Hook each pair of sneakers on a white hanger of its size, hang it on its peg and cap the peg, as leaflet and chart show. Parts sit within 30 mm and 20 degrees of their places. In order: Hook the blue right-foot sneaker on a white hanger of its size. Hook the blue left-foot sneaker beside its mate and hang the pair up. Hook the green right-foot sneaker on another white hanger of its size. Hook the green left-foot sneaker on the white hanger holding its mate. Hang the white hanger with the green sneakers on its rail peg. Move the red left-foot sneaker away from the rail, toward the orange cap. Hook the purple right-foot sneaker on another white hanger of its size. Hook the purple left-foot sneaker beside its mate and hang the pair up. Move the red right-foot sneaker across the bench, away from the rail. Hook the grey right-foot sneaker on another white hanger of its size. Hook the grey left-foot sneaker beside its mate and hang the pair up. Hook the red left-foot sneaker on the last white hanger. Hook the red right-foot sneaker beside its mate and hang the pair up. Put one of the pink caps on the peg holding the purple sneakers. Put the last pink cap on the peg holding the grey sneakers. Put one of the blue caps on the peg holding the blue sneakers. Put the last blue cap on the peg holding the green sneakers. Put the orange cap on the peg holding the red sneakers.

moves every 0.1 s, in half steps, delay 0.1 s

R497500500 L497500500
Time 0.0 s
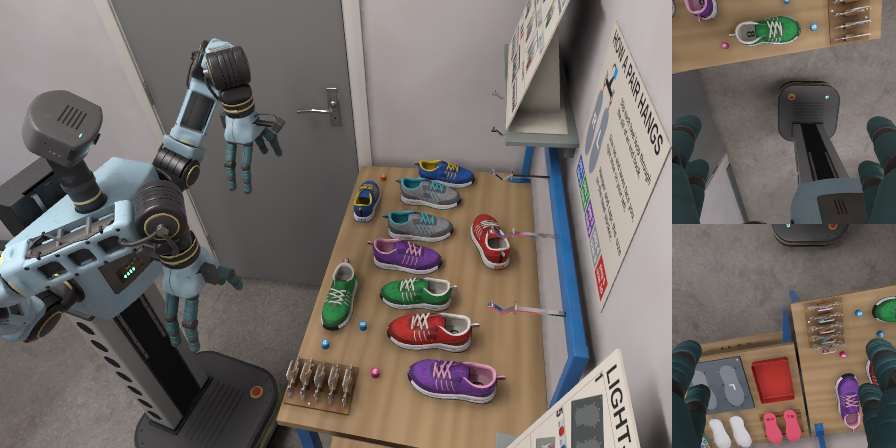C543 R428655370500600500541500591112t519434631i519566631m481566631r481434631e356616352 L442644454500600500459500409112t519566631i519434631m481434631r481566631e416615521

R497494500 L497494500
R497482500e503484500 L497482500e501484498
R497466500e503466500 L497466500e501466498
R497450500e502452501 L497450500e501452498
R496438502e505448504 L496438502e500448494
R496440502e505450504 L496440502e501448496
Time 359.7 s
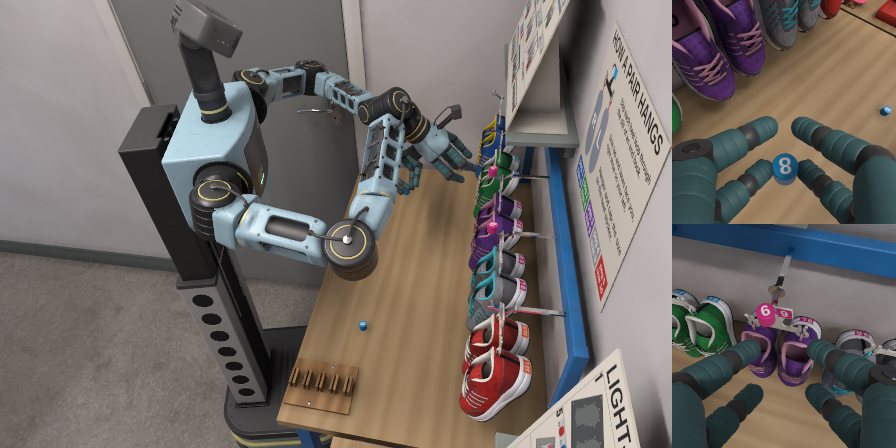C543 R553661460569572500501499400032t519476631i519524631m481524631r481476631e489652394 L529699498534568436412499452008t518513630i519488630m481485631r481517631e463664593

L582438601501464496500
L581438600501464496500
L581436600500464494500e494472510
L583436600500462494500e500474506
L582436598498462493500e507478501
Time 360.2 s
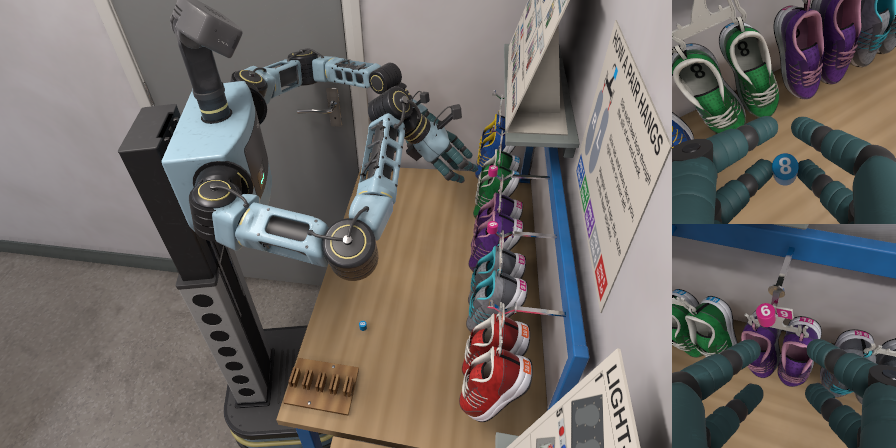C543 R553661460569572500501499400032t519476631i519524631m481524631r481476631e489652394 L548685521552567448429501430008t518513630i519488630m481485631r481517631e459657597

L583436597498462493500e515484495
L584434595496462492500e516484493
L585434591495462490500
L584438587495462490500
L579444577495464490500
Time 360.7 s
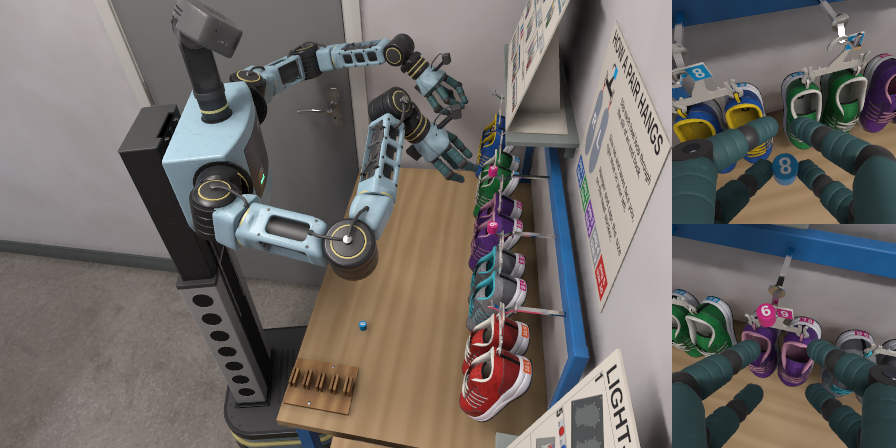C543 R553661460569572500501499400032t519476631i519524631m481524631r481476631e489652394 L568671544568563463452501412008t518513630i519488630m481485631r481517631e462653596

L573452565496466489500
L562462547496470489500
L554472533498476490500
L538482517498484493500
L525492505498490496500
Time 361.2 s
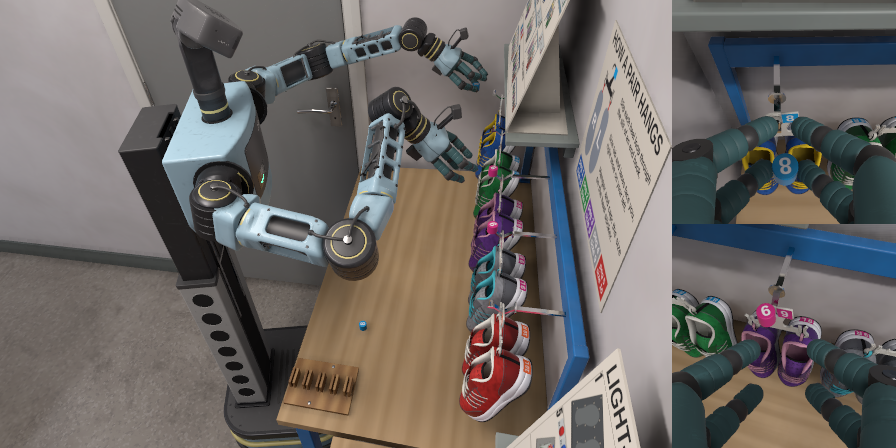C543 R553661460569572500501499400032t519476631i519524631m481524631r481476631e489652394 L584662557579557477472500404008t518513630i519488630m481485631r481517631e469651591

L513498498
hold
L500498497501500498500
hold
L497498497
hold
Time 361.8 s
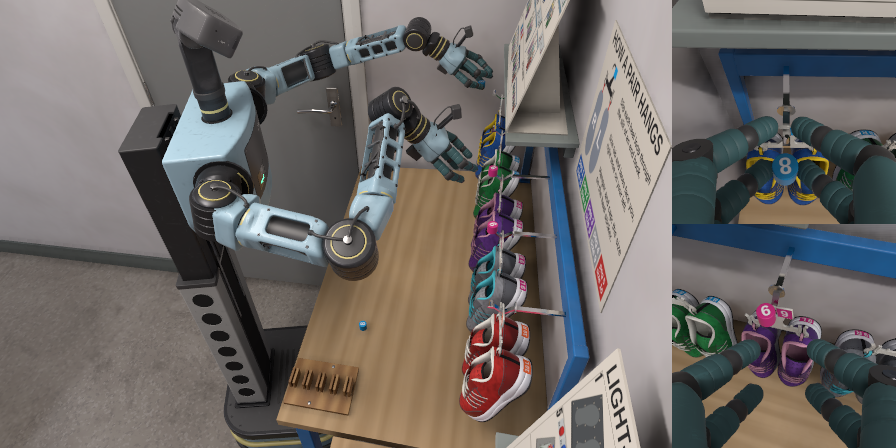C543 R553661460569572500501499400032t519476631i519524631m481524631r481476631e489652394 L587661557580556479475500403008t518513630i519488630m481485631r481517631e471651589

hold
L495498496
L497498495
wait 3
L507496495
L519496493
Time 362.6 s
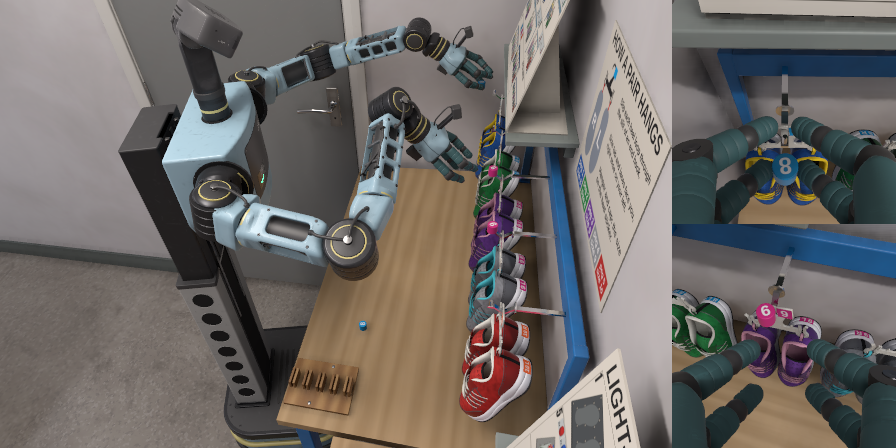C543 R553661460569572500501499400032t519476631i519524631m481524631r481476631e489652394 L587661557580556479475500403008t518513630i519488630m481485631r481517631e471651589

L530496489
L534498487
L530502489
L522504493
L510502495
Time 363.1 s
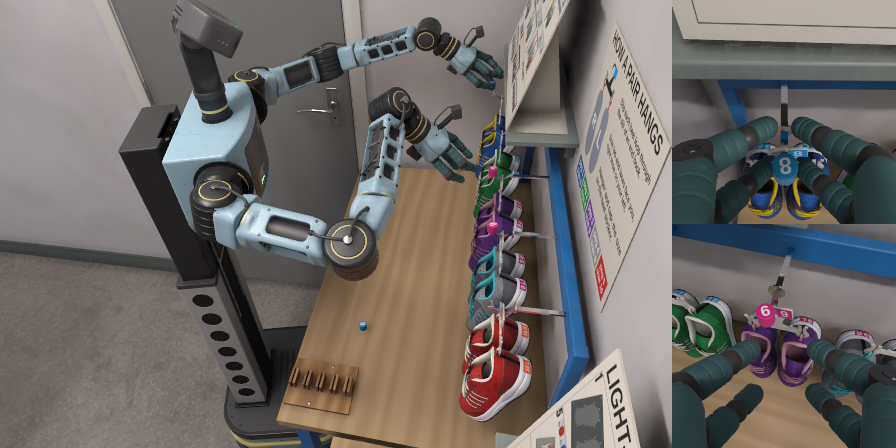C543 R553661460569572500501499400032t519476631i519524631m481524631r481476631e489652394 L594661555580556479475500403008t518513630i519488630m481485631r481517631e477650584

hold
hold
L498500499
L500502500
L498506499
L498508499
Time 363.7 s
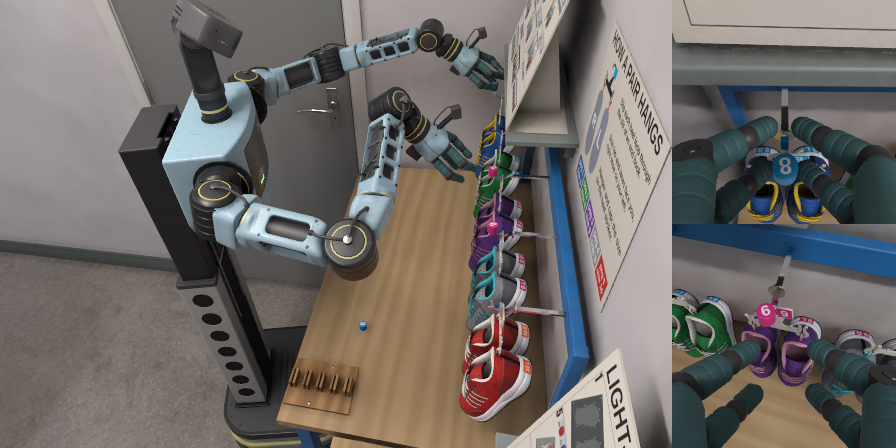C543 R553661460569572500501499400032t519476631i519524631m481524631r481476631e489652394 L595662555580556479475500403008t518513630i519488630m481485631r481517631e478651582

L496510499
L496512499
L496512499
L497512497
hold
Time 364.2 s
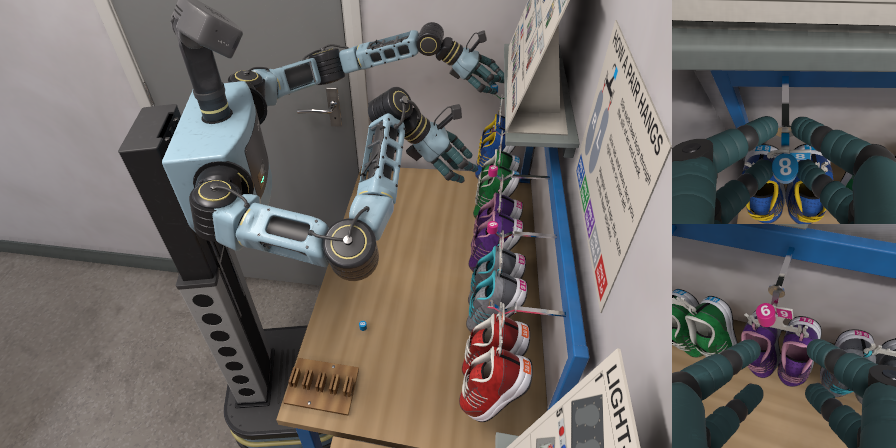C543 R553661460569572500501499400032t519476631i519524631m481524631r481476631e489652394 L595665555580556479475500403008t518513630i519488630m481485631r481517631e478652583

hold
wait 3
Lt500503501i500497501m500502499r500497499
Lt500507501i500492501m500496500r500503500
Lt500510501i500489501m500492500r500507500
Lt500509501i500490501m500492500r500507500
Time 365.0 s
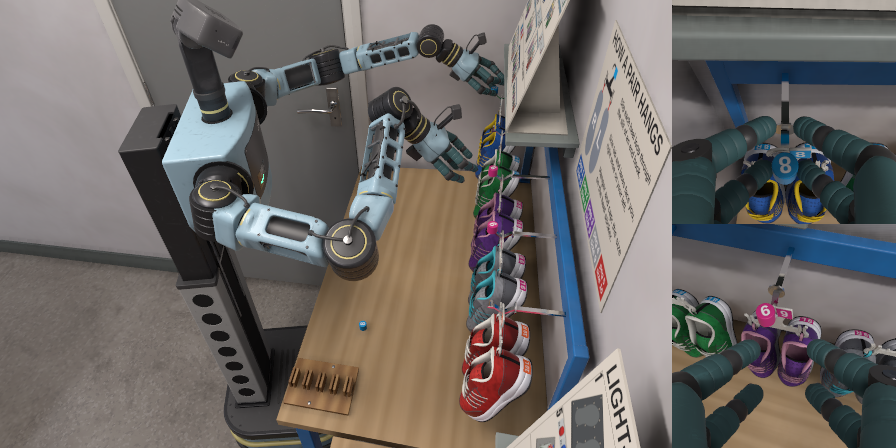C543 R553661460569572500501499400032t519476631i519524631m481524631r481476631e489652394 L595666555580556479475500403014t518515630i519485630m481484631r481517631e478652583

hold
Lt500502500
Li500499500
hold
hold
L497496497
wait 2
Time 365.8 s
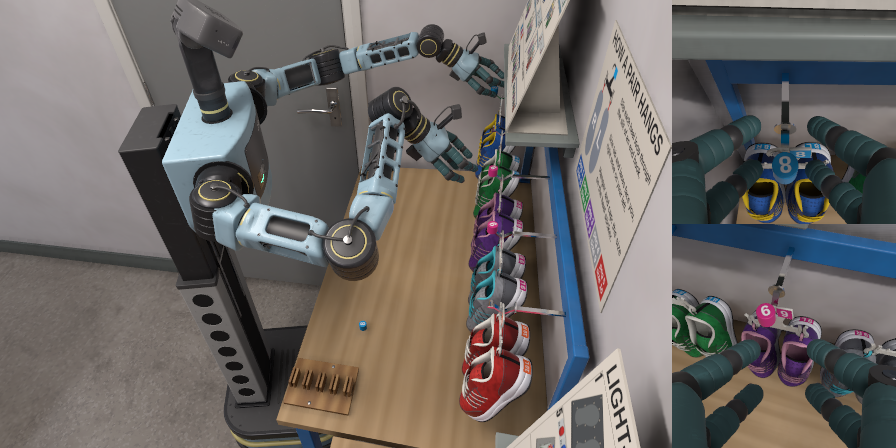C543 R553661460569572500501499400032t519476631i519524631m481524631r481476631e489652394 L595666555580556479475500403032t518524631i519476631m481476631r481524631e478652583

L496496499
hold
hold
L498498499
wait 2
R494504495t500496500i500504500m500504500r500496500 L489496501
R488512490503498500500 L477492502
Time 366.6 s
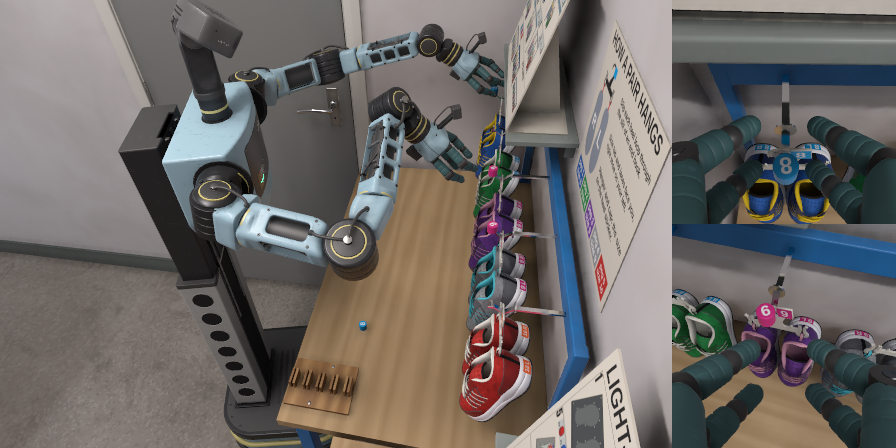C543 R553661460569572500501499400032t519476631i519524631m481524631r481476631e489652394 L595665555580556479475500403032t518524631i519476631m481476631r481524631e478652583

R479526482507494498500 L461484506503500500500
R471542475514488496500 L445482509507504501500e466488537
R462568470522482495500 L437492509521512503500e463488537
R455590470529476493500 L435508508536522507500
R454600477532472493500 L437524507549530510500
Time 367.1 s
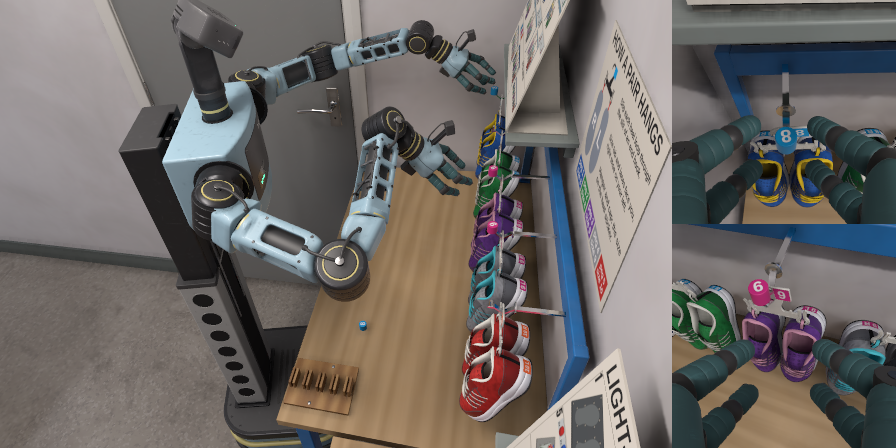C543 R548669457571570510507507400040t519472631i519528631m481528631r481472631e483658385 L587663557580557481473505404032t518524631i519476631m481476631r481524631e472651589

R457598482533472492500 L440532506553538511500
R462590489533472492500e405526430 L440540509556542514500
R464584493531474492500e414510440 L438544511558548515500
R464576493528476492500e425506455 L438548511557552517500
R464572493525478492500e435506466 L438548511555554518500t500504500i500496500m500496500r500504500
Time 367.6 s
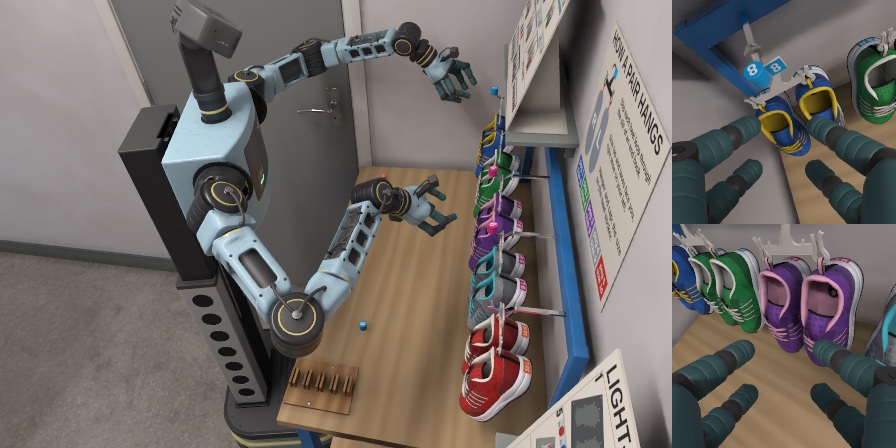C543 R540690454570559540528529409040t519472631i519528631m481528631r481472631e462667367 L573671559570570486447538424032t518524631i519476631m481476631r481524631e465650595

R465568494522482493500e445506475 L443550512553556518500
R468562494519484493500 L444550510551560520500
R468556494516488493500 L447550513548562520500
R468552494514488493500 L447550513547562519500
R467550493510490495500 L449550514544564519500
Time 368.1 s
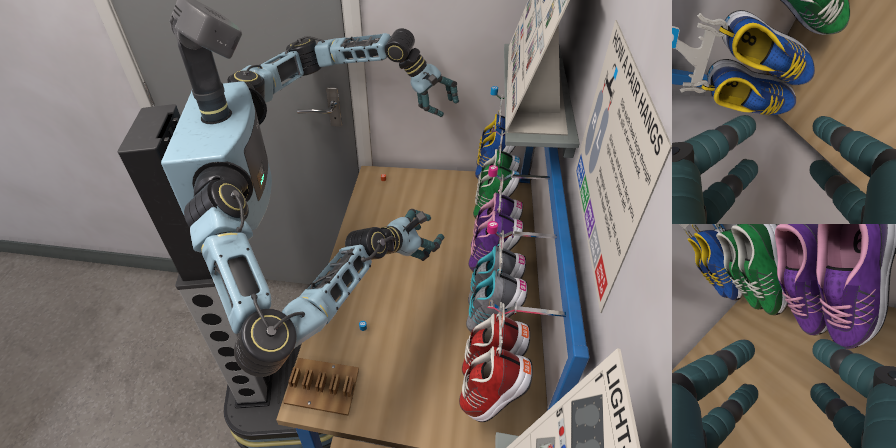C543 R532704453566547559542541419040t519472631i519528631m481528631r481472631e449668361 L560682562554583490418551474039t518528631i519472631m481472631r481528631e461649597

R465546491508492496500e466518497 L451548514544564519500
R467544490507496495500e463524500 L453546515543566521500
R467540490504498495500e459528502 L453546515540566521500
R467538490501498496500e461526503 L456546515539566522500
R467536490e459526505 L456546515537566521500
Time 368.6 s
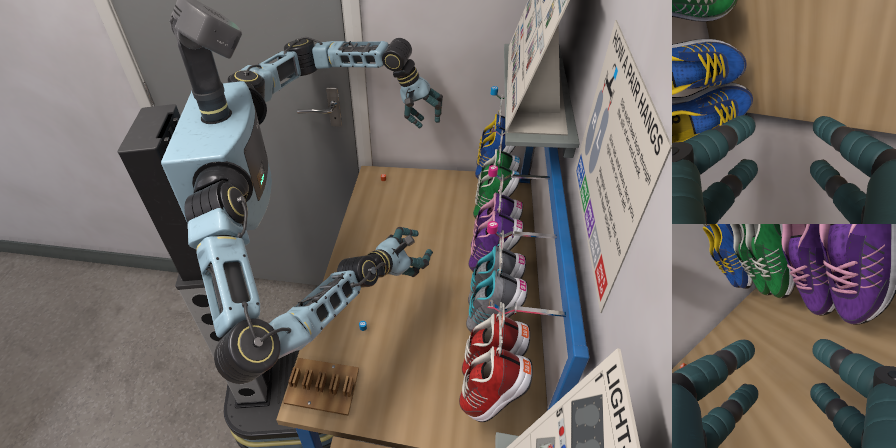C543 R525714451564540565548544425040t519472631i519528631m481528631r481472631e441673360 L549694565538592497413537534040t518528631i519472631m481472631r481528631e459649599

R466536487498500496500e459522505 L457546516537566521500
R466532487498502496500 L457546516536566523500
R465532486495502496500 L459546518536566525500
R465530486494504498500 L460546516535566527500
R465528486493506496500 L460546516535566527500
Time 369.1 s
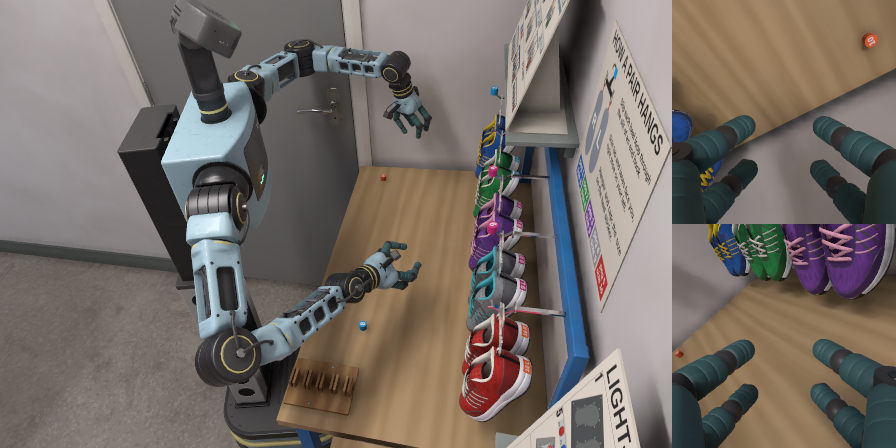C543 R518722449565539565550542424040t519472631i519528631m481528631r481472631e431677361 L540705570523597508440507580040t518528631i519472631m481472631r481528631e458650599

R465528486490506497500 L459546518534564528500e511504493
R463526485490506497500 L460546519534564531500e511502493
R462526483488508498500 L462546520534564534500
R463524482488508498500 L463546519533562536500
R463524482486508498500 L465546520531560537500
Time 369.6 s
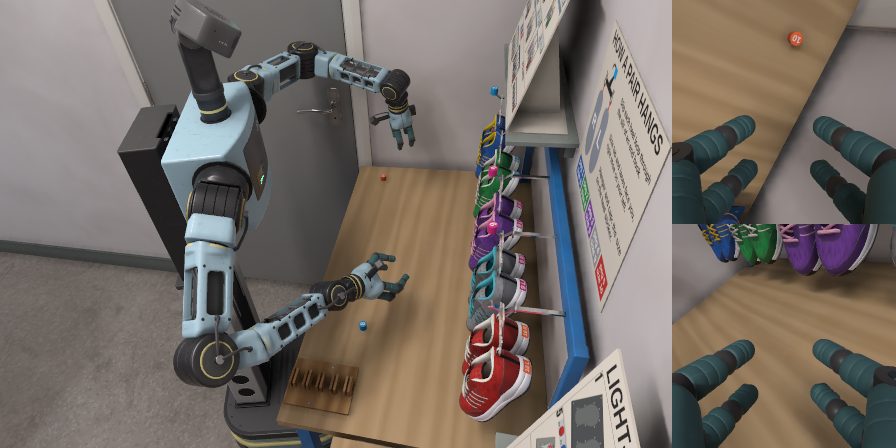C543 R510729445569542559547535419040t519472631i519528631m481528631r481472631e420680363 L531715574509596526489475596040t518528631i519472631m481472631r481528631e460652598

R463524482486508498500 L465546520532560540500
R462524480484510497500 L465548520532558543500
R460524479484512497500 L465548520529556546500
R460522479483512499500 L466548521530554549500
R460522479482512500500 L466548521528554550500
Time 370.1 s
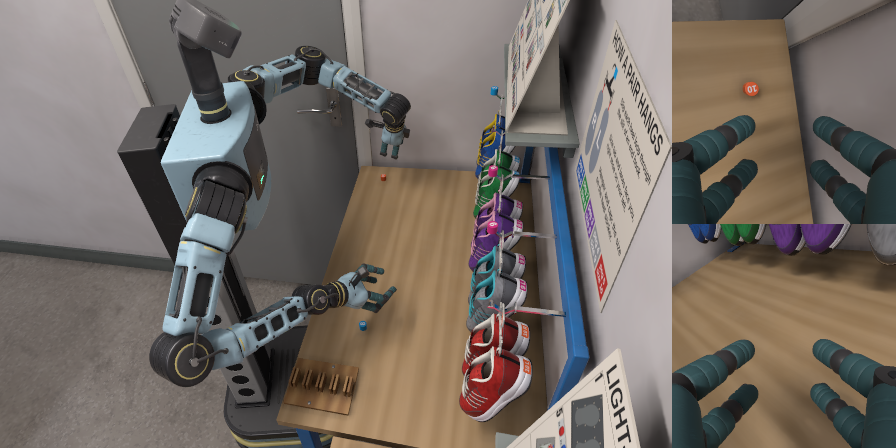C543 R502734441573547549542525413040t519472631i519528631m481528631r481472631e407682367 L523726579497588547543458580040t518528631i519472631m481472631r481528631e464655594

R461524478480512499500 L469550521528552553500
R463524476480512499500e443504533 L470550519526548556500e535520464
R464526477480512499500e446502536 L473550519525542558500
R469524481483512499500e452504538 L477544517523536553500
R473524485483510499500 L484540513520530548500
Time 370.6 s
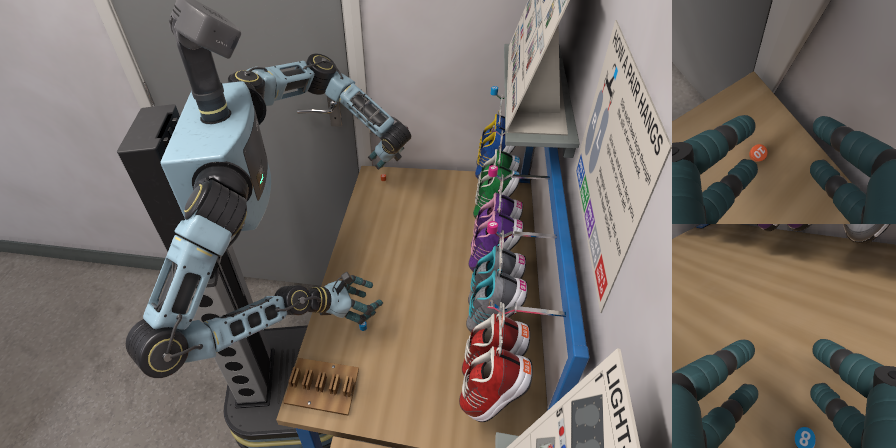C543 R494740435578553534534511406040t519472631i519528631m481528631r481472631e394683374 L516738585485572568584473547040t518528631i519472631m481472631r481528631e471660587

R479522488486508498500 L488534508513524540500
R485520493487506500500 L493528505510518532500
R491514495492504501500 L496520502507512522500
R494510498494504500500 L497514500505508515500
hold
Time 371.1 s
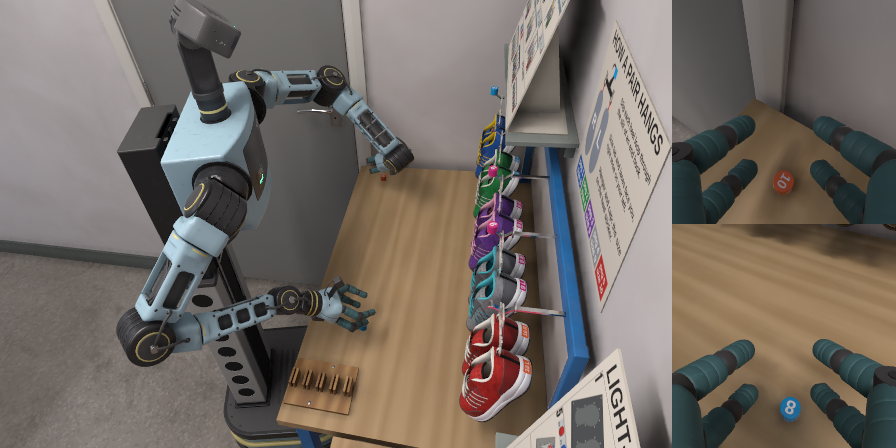C543 R490745433580556524528501404040t519472631i519528631m481528631r481472631e387684381 L514745587478558579596497529040t518528631i519472631m481472631r481528631e477666579

R498502499
hold
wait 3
R500500497 L499500502
hold
hold
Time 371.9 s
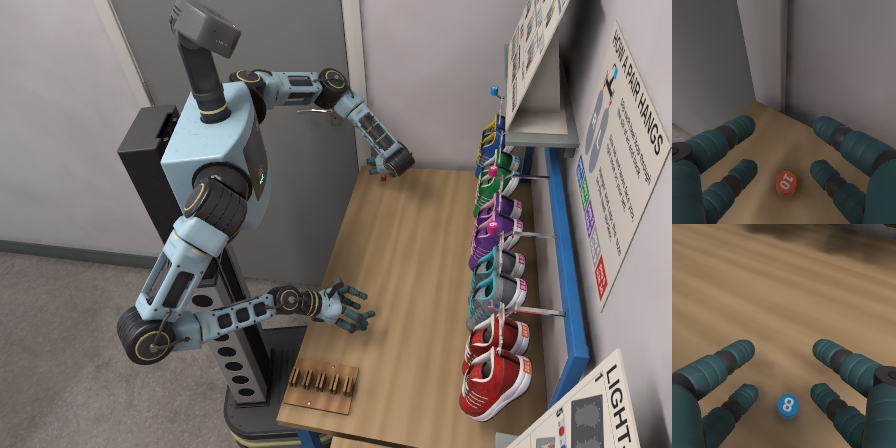C543 R490746432580556522527500404040t519472631i519528631m481528631r481472631e386685383 L514746587478556580596500527040t518528631i519472631m481472631r481528631e478667577

hold
R504502501 L498506499
R507508501 L500514497
R503522500 L501526496
R496536499t500505500i500494500m500495500r500505500 L504532495t500495500i500505500m500505500r500495500
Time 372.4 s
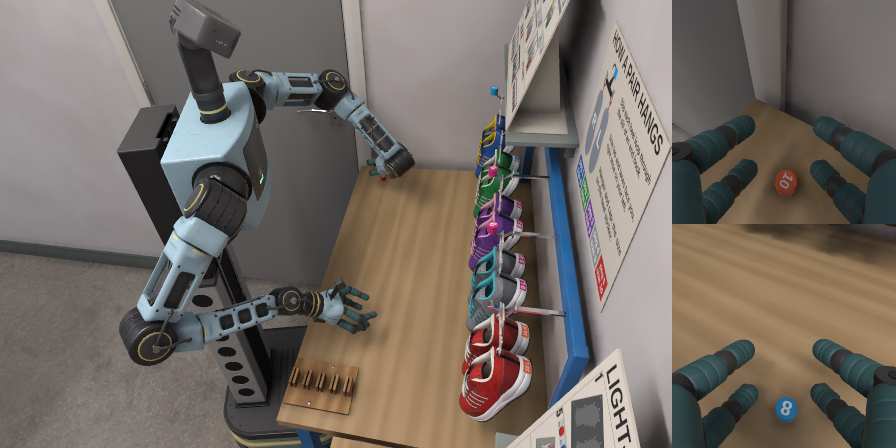C543 R491747432580556522527500404040t519472631i519528631m481528631r481472631e387686383 L514748587478556580596500527040t518528631i519472631m481472631r481528631e478667577

R491542495 L503534497
R491538495t500505500m500495500 L498532499t500495500i500505500m500505500r500495500
R494530495t500503499i500496499m500496499r500503499 L498526499i500504499m500504499r500497499
R497520497t500504499i500494498m500494498r500505499 L498518499t500497499i500505499m500505499r500495499
Rt500501500i500500499m500499500r500501500 Lt500499500i500501500m500501500r500499500
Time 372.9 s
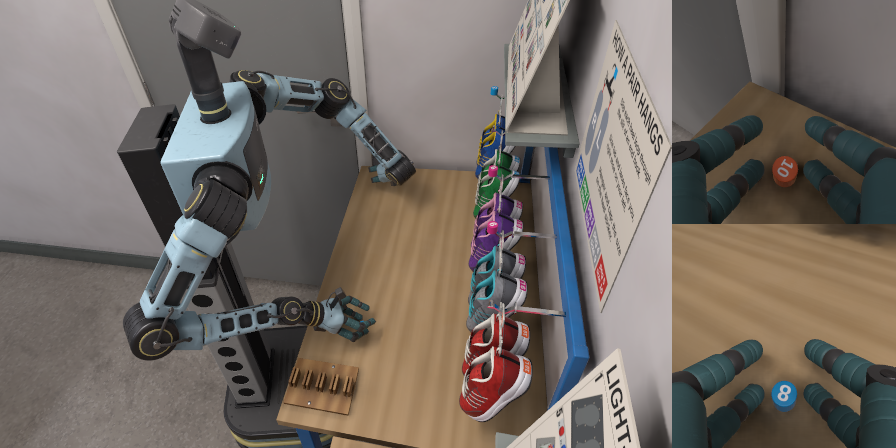C543 R490755432580556522527500404027t519478631i519522631m481522631r481477630e386688387 L514755587477556580596500527028t518522631i519478631m481478631r481523631e478672572

Rt500499501i500501501r500500501
Lt500501501
Lt500501500
Ri500501500
Rt500506500i500494500m500495500r500505500 Lt500495500i500504500m500504500r500496500
Lt500495500
Rt500506500m500495500r500505500 Lt500495500i500504500m500504500r500496500
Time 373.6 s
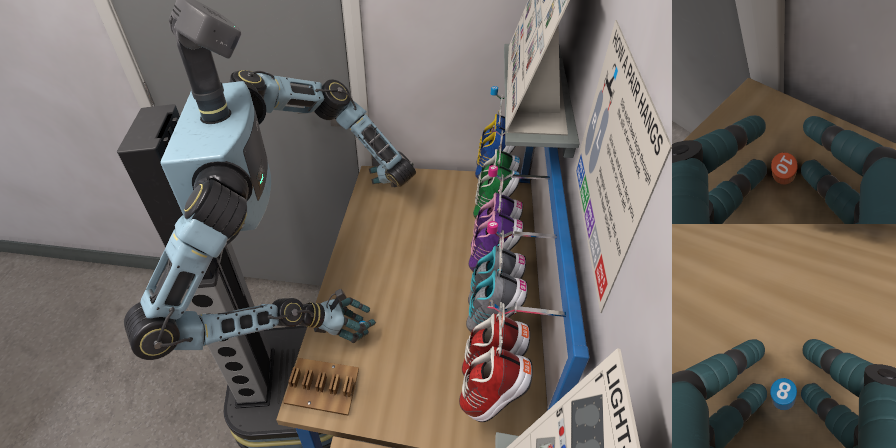C543 R490756432580556522527500404023t519481631i519519631m481520631r481480631e386689388 L515756587478556580596500527023t518520631i519480631m481480631r481520631e478673571

Rt500504500i500496500m500495500r500505500 Lt500496500i500504500m500504500r500496500
Rt500504499i500494498m500495499r500505499 Lt500497500i500504500m500504500r500496500
Rr500505498 Lt500498499i500503499m500503499r500497499
Rt499500500i500499500m500498500r500503500 Lt500498499i500503499m500504499r500496499
Rt500499500i500502501m500497500r500503500 Lt500497499i500504499m500505499r500495499
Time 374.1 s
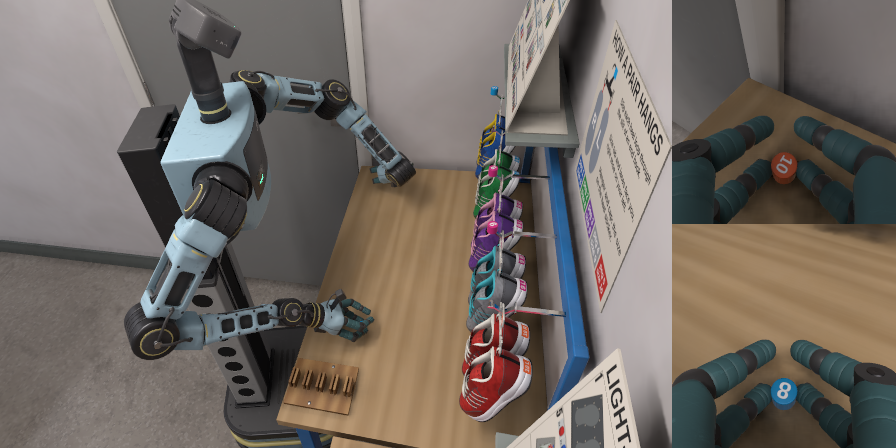C543 R490756432580556522527500404009t519487631i519512630m481516631r481484631e386689388 L515756587478556580596500527012t518514631i519486630m481484631r481516631e478673571

Ri500502501 Lm500505499r500495499
Rm500496499r500504499
hold
Rm500496499 Lt500502501i500497501m500502500r500498500
Rm500495498r500505498
Lr500497500
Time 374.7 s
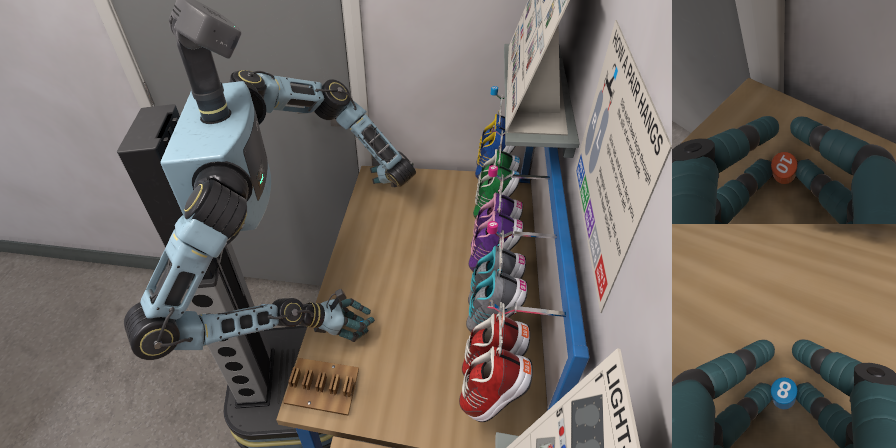C543 R490756432580556522527500404011t519486631i519514631m481516632r481484632e386689388 L515756587478556580596500527008t518513630i519488630m481484631r481516631e478673571

Rr500505498 Li500499501m500503500r500496500
Rm500495498r500506498 Lm500504499r500496499
Rm500494498 Lr500495499
hold
Rr500507498
Rm500493498 Lm500505498r500495498
R498490499 L497490500r500494498
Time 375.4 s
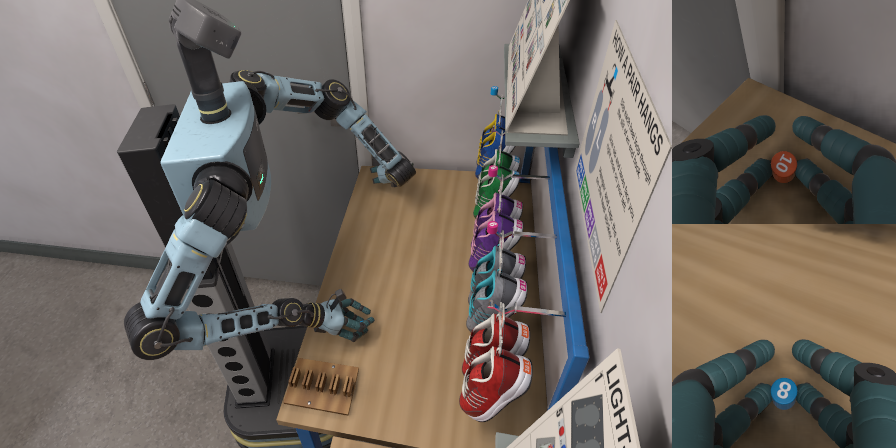C543 R490756432580556522527500404011t519486631i519514631m481516631r481484631e386689388 L515755587478556580596500527011t518514631i519486631m481484632r481516632e478673571

R498480499r500507498 L498478499m500506498
R510462498 L498458499r500494498
R527446496m500492498r500508497e533488452 L498438499
R552424494e560490433 L499428502r500493497
R570408494e581492427 L499426502m500507498
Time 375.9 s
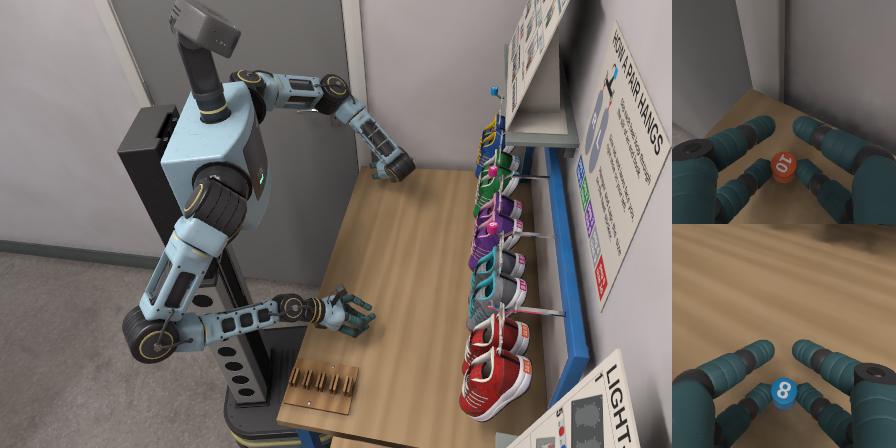C543 R492750431580556522527500404012t519486631i519514631m481515631r481485632e388687383 L514749586478556580596499527011t518514631i519486631m481484632r481516632e478669575

R584398500r500508497e595496434 L499432502
R587394508m500491497r500509497e603500446 L497440500
R588392517e608510466 L497448500m500508497r500493497
R588390523e609520483 L497454500
R588392533e612530504 L499464502m500509497
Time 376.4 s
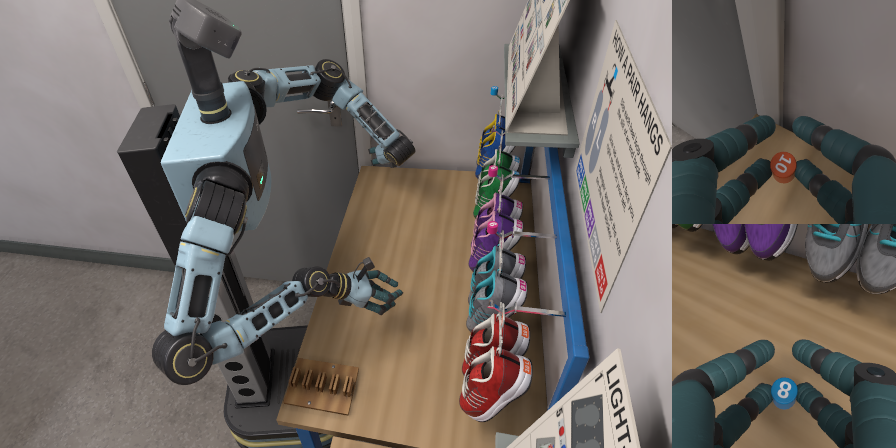C543 R510728432580556522527500404012t519486631i519514631m481515632r481485631e409687370 L515735587478556580596499527011t518514631i519486631m481484632r481515631e476661582

R587394540e617536523 L497474500r500492497
R585396551m500490496r500509497e623540544
R583398557r500510497e628538559 L497494500m500509497
R579400567503498500500e632530573
R578404574m500490496e634518583 Lr500491498
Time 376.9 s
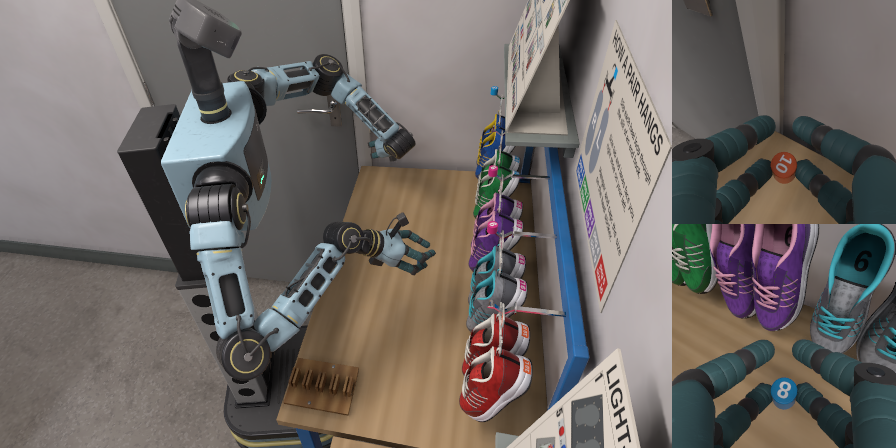C543 R530705441580557522526500404012t519486631i519514631m481515631r481485631e435695376 L514729587478556580596500527011t518514631i519486631m481485631r481515631e475658583

R575406582503498500500e631502590 Lm500510497
R570410588503498500500m500490496r500511496e624488598
R566414595e615476600 Lr500490497
R564420601503500500500m500490496e604464604
R560424606r500512496e592454607 L498498499m500510496
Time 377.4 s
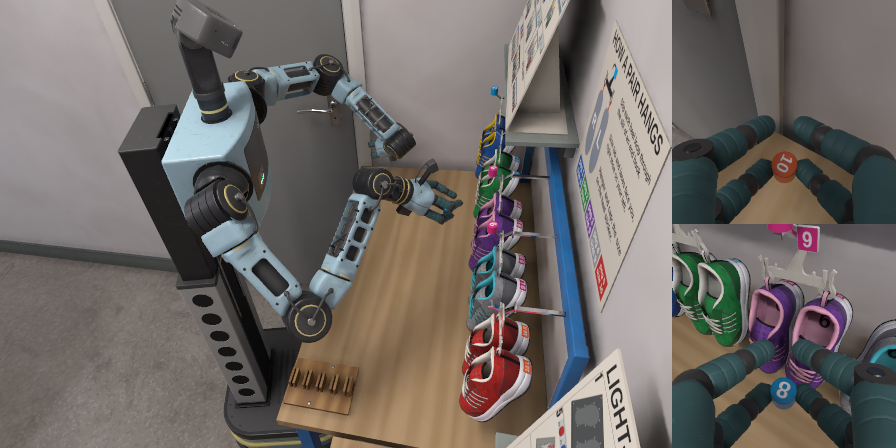C543 R548685460579557523528501404012t519486631i519514631m481515631r481485632e465695396 L515729587478556580596500527011t518514631i519486631m481485631r481516632e475658584

R557430609504502498500e580446607 Lr500489496
R555436612503504497500m500489496e568440608
R553440616501506498500r500512495e556432610
R549446618500506497500e545426611
R546452615498506496500e532422608 Lr500488495
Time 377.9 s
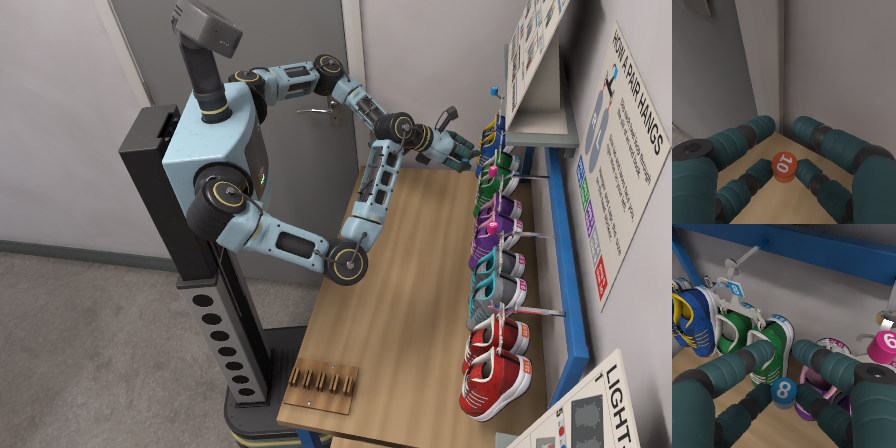C543 R562669485579557522525502403012t519486631i519514631m481515631r481485632e483682421 L515729587478556580596500527011t518514631i519486631m481485631r481515632e475659584

R542462599500508494500r500512495e519426595 Lm500511496
R535472579500508494500r500513495
R530482554m500488496 Lr500488495
R524490536500504497500e503454537
R521496518e506464518
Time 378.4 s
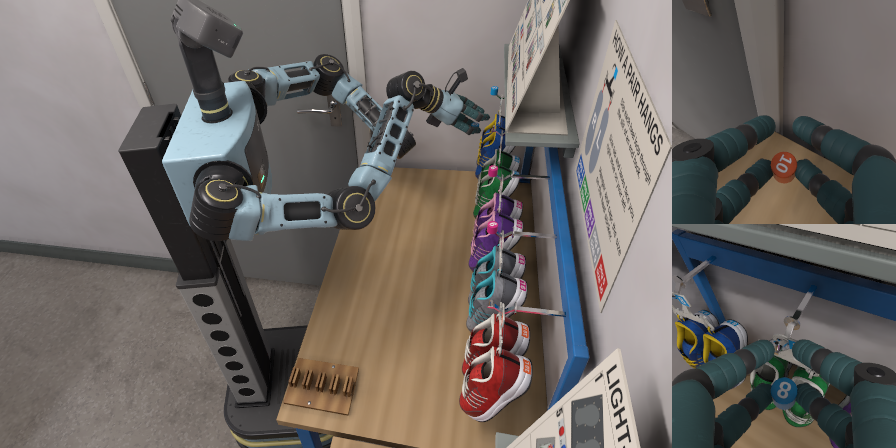C543 R571661506581556517520500402012t519486631i519514631m481515631r481485631e488666441 L515729587478556580596500527011t518514631i519486631m481485631r481515631e476658583

R516500506501502498500e506474505
R510502498 Lm500512495r500487495
Rm500487495
Rr500513494
Rr500514494
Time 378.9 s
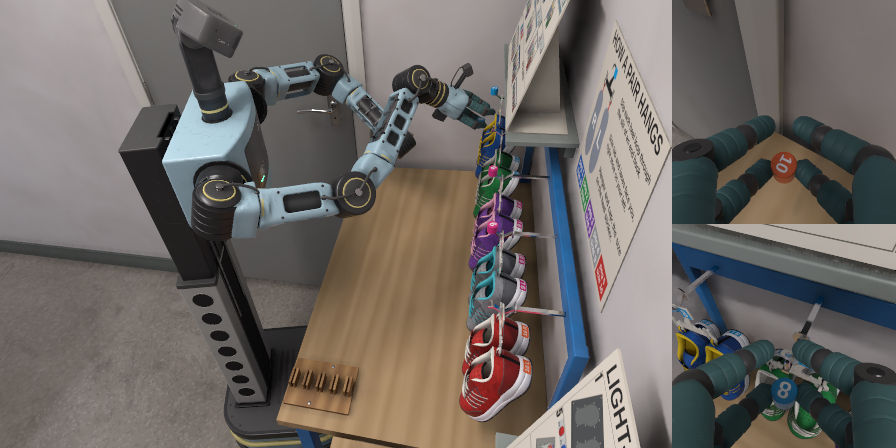C543 R575661509582556515519499402012t519486631i519514631m481515631r481485631e489661443 L515729587478556580596500527011t518514631i519486631m481485631r481515631e476658583

Lr500487494
Lm500513495
hold
Rm500486494 Lr500486495
R497498495
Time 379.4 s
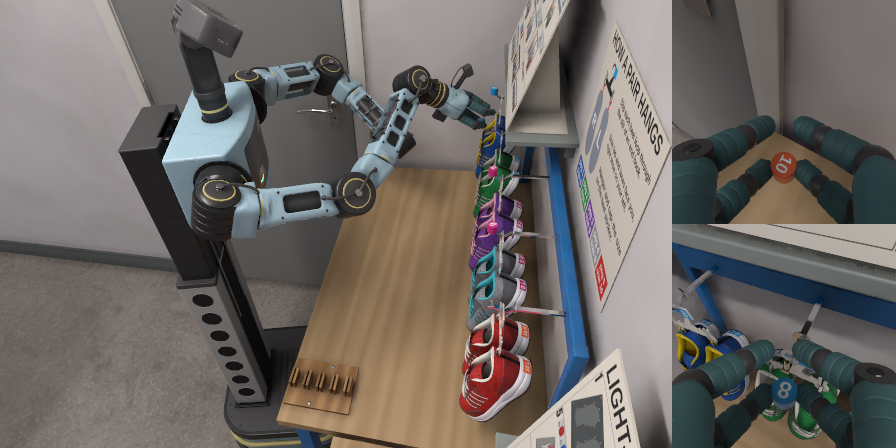C543 R575661509582556515519500402012t519486631i519514631m481515631r481486631e489661443 L515729587478556580596500527011t518514631i519486631m481485631r481515631e476658583

L497496497
hold
Rm500486494 Lm500514495
Lr500486494
Rm500485494r500514494
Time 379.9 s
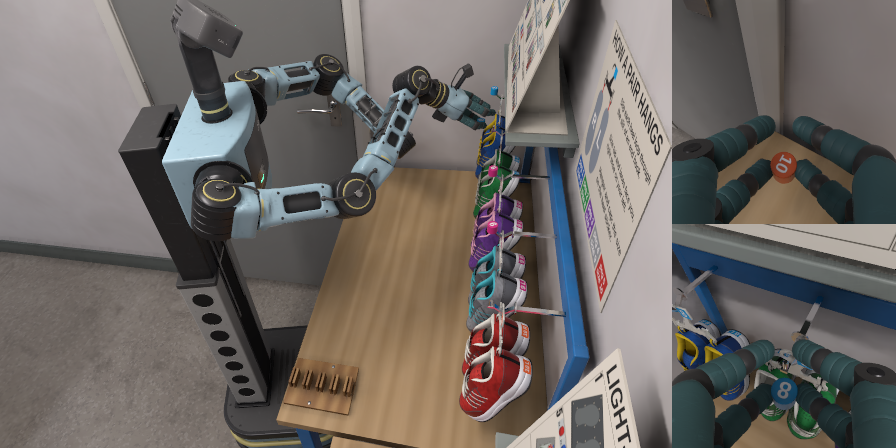C543 R575661509582556515519500402012t519486631i519514631m481515631r481485631e489661443 L515729587478556580596500527011t518514631i519486631m481485631r481515631e475658584

R501498498 Lr500485494
R513496500r500515494
R524498502 Lm500515494
R531500503500500497500
R533502502
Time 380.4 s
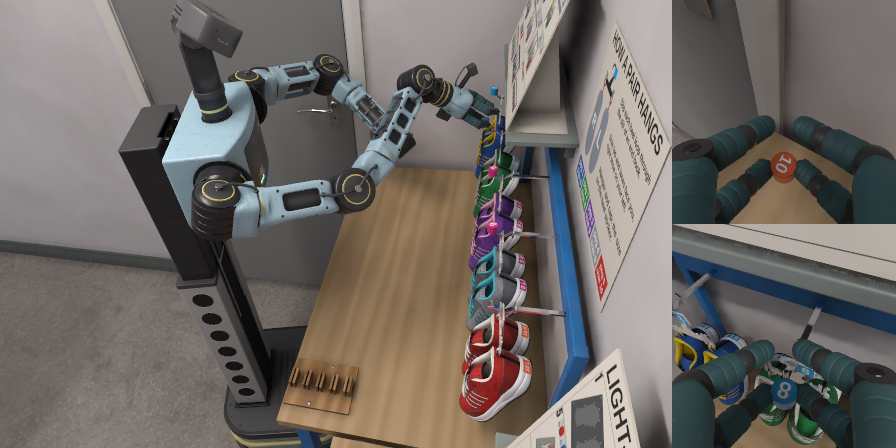C543 R578661509581556515519500402012t519486631i519514631m481515631r481485631e489659444 L515729587478556580596500527011t518514631i519486631m481485631r481515631e475658584

R527504502
R518504500m500484494 Lr500485494
R507502498501500498500 Lm500516494
hold
hold
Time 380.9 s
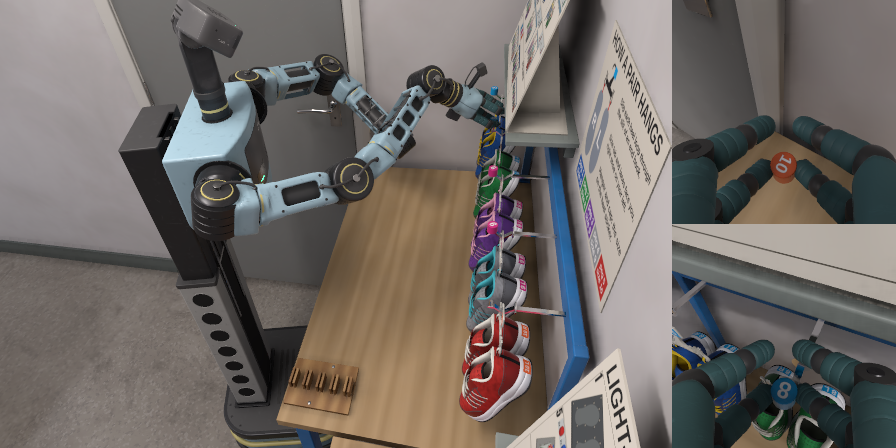C543 R583662510582555515519499402012t519486631i519514631m481515631r481485631e488655448 L515729587478556580596500527011t518514631i519486631m481485631r481515631e475658584

Rr500516494 Lr500484494
hold
R497500497 Lm500516493
R497502497
R498504496
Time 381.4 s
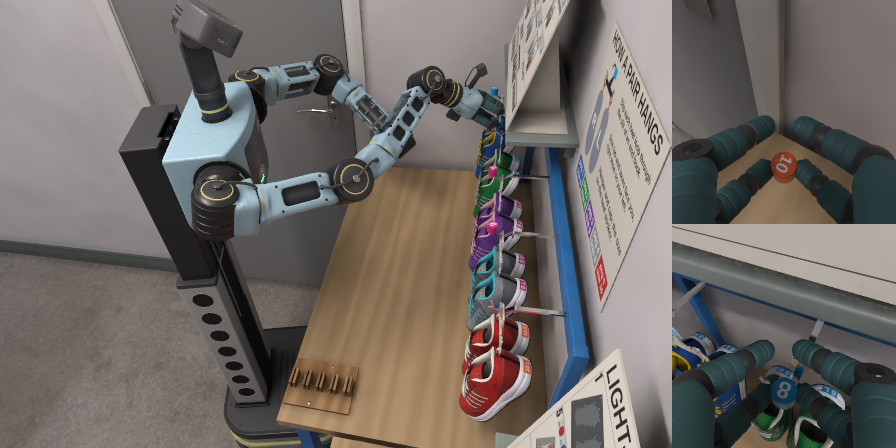C543 R584662510582555515519500402012t519486631i519514631m481515631r481485631e488655448 L515729587478556580596500527011t518514631i519486631m481485631r481515631e475658584

R498508496m500484493 Lm500516493
R498510496 Lr500483493
R497512497m500483493
R497512497r500517493
R495512496 Lm500517493
